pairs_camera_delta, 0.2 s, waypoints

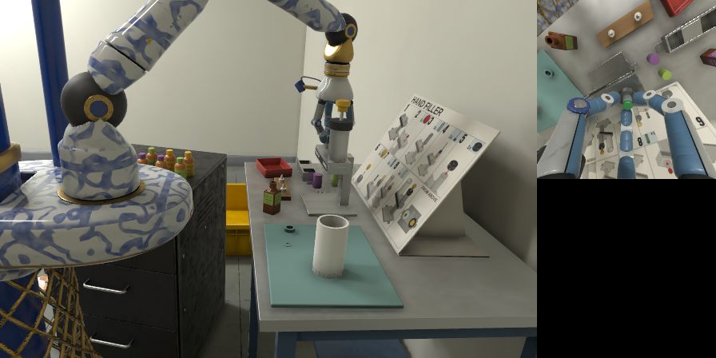R 154 -106 1062, -5 93 36, 82 -17 55, 21, tips 0 -19 147, 16 10 146, -16 9 146. Base. Camera 1234, 5 -94 -35

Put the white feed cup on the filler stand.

position x=+1 y=-23 z=-9 grip=+3 thumb thumb_x=+0 thumb_y=-3 thumb_z=+0 index index_x=+3 index_y=+2 index_z=+1 middle middle_x=-3 middle_y=+2 middle_z=+0 | base forward=+0 left=+0 turn_left=+0.0
